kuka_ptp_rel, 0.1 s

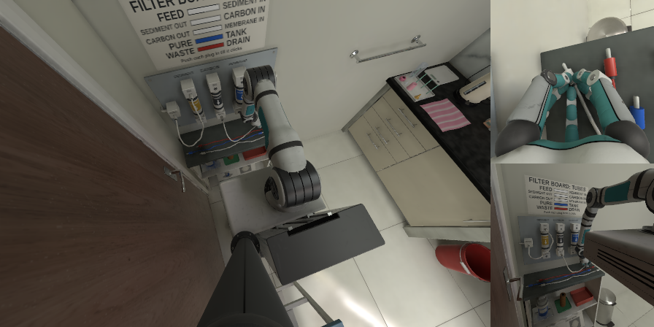R joints 4 79 83 85 -34 151, 642 -176 21, 26 -57 -78, -33 70 -63, 14, tips 0 -13 147, 13 -4 147, 11 12 147, -11 12 147, -14 -4 147. Torso joints 893. Base. Camera -3 169 1013, 34 -11 -93, -31 -95 0

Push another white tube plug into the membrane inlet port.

GRIP(0.0)
SET_thumb({thumb_x 0.0, thumb_y 3.1, thumb_z -1.5})
SET_index({index_x -4.4, index_y 1.4, index_z -2.0})
SET_middle({middle_x -3.0, middle_y -4.0, middle_z -2.1})
SET_ring({ring_x 2.7, ring_y -3.6, ring_z -2.0})
SET_little({little_x 4.4, little_y 1.2, little_z -2.0})
